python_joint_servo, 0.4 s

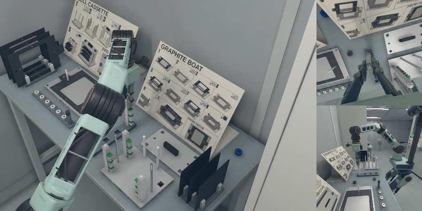R joints -5 43 48 72 -31 79 44, 517 307 148, 0 -1 -100, 12 -99 1, 17. Torso joints 324. Base. Camera -15 -565 1135, 44 56 -70, 79 -61 1
arm.servo_j([-0.094, 0.742, 0.834, 1.249, -0.540, 1.385, 0.774])
arm.gripper.move(0.017)
torso.move(0.324)
base.move(0.000, 0.000, 0.000)

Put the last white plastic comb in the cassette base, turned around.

arm.servo_j([-0.064, 0.722, 0.891, 1.214, -0.550, 1.457, 0.692])
arm.gripper.move(0.001)
